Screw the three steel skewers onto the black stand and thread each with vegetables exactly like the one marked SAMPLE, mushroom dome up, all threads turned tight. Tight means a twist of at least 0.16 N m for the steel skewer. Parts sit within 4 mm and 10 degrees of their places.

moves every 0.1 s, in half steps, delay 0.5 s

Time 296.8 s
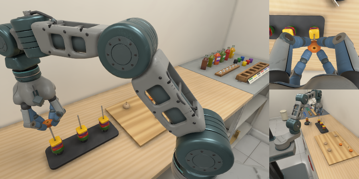C531 R427588344500600500401500514026t500477656i522500656m500522656r479500656e496522323

R500548500i484499492m503485493r512499494
R500558500i484499492m503485493r512499494
R500558500i484499492m503485493r512499494
R500544500i484499492m503485493r512499494
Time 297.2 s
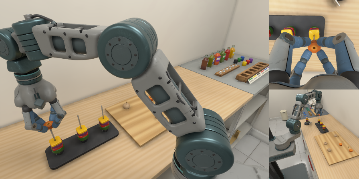C531 R427590344500600500401500514026t500477656i522500656m500522656r479500656e496522323

R500526500t500507497i488499494m503488495r509499496
R500512500t500502499i496500498m501496498r503500499
Rt500499500i501500500m500501500r499500500
Rt500497500i503500500m500503500r497500500
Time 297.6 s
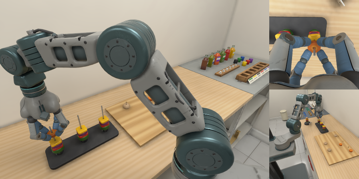C531 R427601344500600500401500514026t500477656i522500656m500522656r479500656e495523324

Rt500497500
hold
Ri502500500m500502500r497500500
Rt500498501i503500501m500503501r496500501
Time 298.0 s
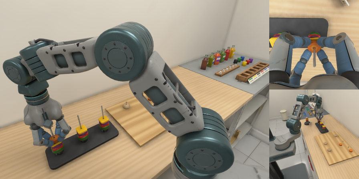C531 R427607344500600500401500514028t500476656i523500656m500523656r478500656e494524324

Rt500498501i503500501m500503501r496500501
Rt500498501i503500501m500503501r497500501
Rt500498501
R500498500
R500486500r499500500
R502470501
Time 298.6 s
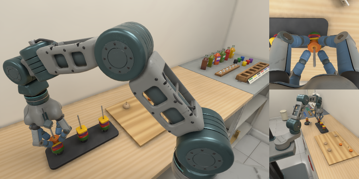C531 R427606344500600500401500514036t500472656i527500656m500527657r473500657e494524324

R502442501
R502422501
R508424507
R521438518t500501500i499500500m500499500r501500500
R544458542i500500501
